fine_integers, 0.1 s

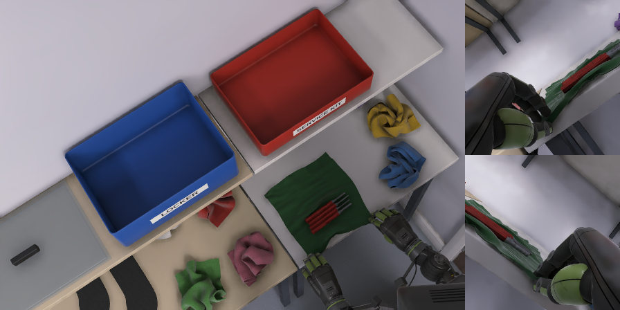R 371 -175 6, 71 9 -70, 69 10 72, 0, tips 13 44 125, 18 55 127, 4 56 127, -12 52 121, -28 49 109. L 369 36 -1, 70 -10 -71, -70 9 -71, 5, tips 15 -47 124, 21 -67 125, 4 -66 125, -12 -63 121, -28 -50 109. Base. Camera 53 321 1932, 36 -13 -92, -55 -83 -10
37138,-17471,590,16431,18759,7866,0,1274,4407,12459,1805,5527,12679,414,5601,12653,-1184,5181,12066,-2806,4932,10922,36864,3599,-75,-16541,18938,-7845,493,1478,-4651,12426,2099,-6672,12509,379,-6616,12523,-1249,-6258,12116,-2788,-5045,10919,0,0,0

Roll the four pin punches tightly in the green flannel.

37116,-17544,146,16512,18800,7782,30,1772,7102,11267,1947,3479,11922,490,4430,12167,-1192,5088,12014,-2794,5004,10921,36879,3596,-94,-16547,18947,-7834,208,1481,-4449,12426,2099,-6271,12510,379,-6123,12525,-1249,-5856,12116,-2749,-4913,10915,-2,0,1
